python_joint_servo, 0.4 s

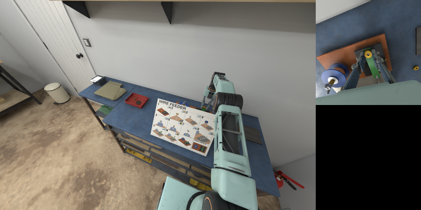R joints -4 76 -6 31 6 74 5, 729 24 888, -1 0 -100, -9 -100 0, 26. Torso joints 404. Base. Camera -6 165 1542, 65 26 -71, 37 -93 0
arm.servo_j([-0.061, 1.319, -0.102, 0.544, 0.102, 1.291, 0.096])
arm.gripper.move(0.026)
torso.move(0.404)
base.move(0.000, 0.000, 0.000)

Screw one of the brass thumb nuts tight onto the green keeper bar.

arm.servo_j([-0.091, 1.325, -0.212, 0.541, 0.212, 1.286, 0.963])
arm.gripper.move(0.000)
